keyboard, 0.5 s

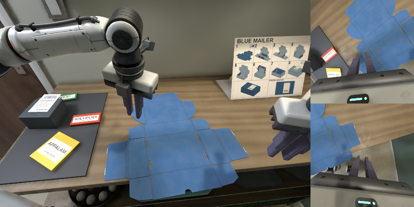R 312 324 177, 14 98 10, 93 -10 -34, 20. L -68 324 318, -5 98 17, 93 11 -34, 20. Base. Head 20 42. Camera 474, 0 67 74, 100 0 0

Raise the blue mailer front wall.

R> a1 w1 L> a1 B 0 0 -5.4
